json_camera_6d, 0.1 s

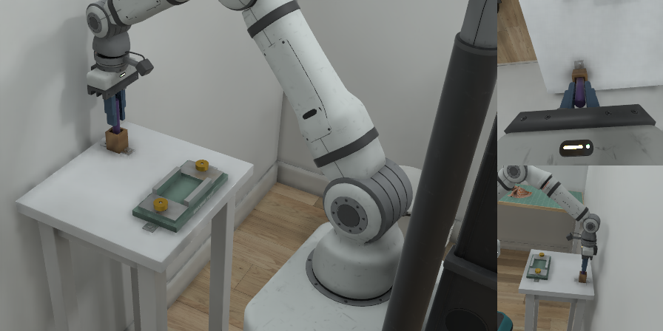R -283 -104 1391, -6 82 57, -46 48 -74, 17. Base. Camera 803, 5 -82 -57
{"arm": {"position": [-0.283, -0.104, 1.391], "rotation": [0.884, 0.306, -0.353, -0.464, 0.485, -0.741], "gripper": 0.017}, "base": [0.000, 0.000, 0.000]}

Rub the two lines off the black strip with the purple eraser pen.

{"arm": {"position": [-0.283, -0.104, 1.392], "rotation": [0.884, 0.306, -0.353, -0.464, 0.485, -0.741], "gripper": 0.033}, "base": [0.000, 0.000, 0.000]}
